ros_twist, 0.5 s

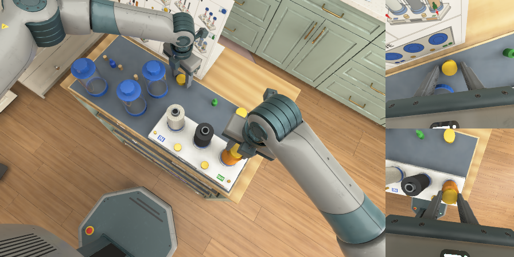R 549 -200 170, 0 0 -100, 8 -100 0, 41. L 719 108 26, 0 0 -100, -18 -98 0, 60. Base. Camera 350 -139 785, 28 13 -95, 55 -83 5

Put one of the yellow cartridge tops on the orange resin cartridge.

right_twist: {linear: {x: 0.000, y: 0.001, z: 0.002}, angular: {x: 0.00, y: -0.01, z: 0.00}}
right_gripper: {position: 0.060}
left_twist: {linear: {x: 0.000, y: -0.001, z: 0.000}, angular: {x: 0.00, y: 0.00, z: 0.00}}
left_gripper: {position: 0.020}
cmd_vel: {linear: {x: 0.000, y: 0.000}, angular: {z: 0.000}}
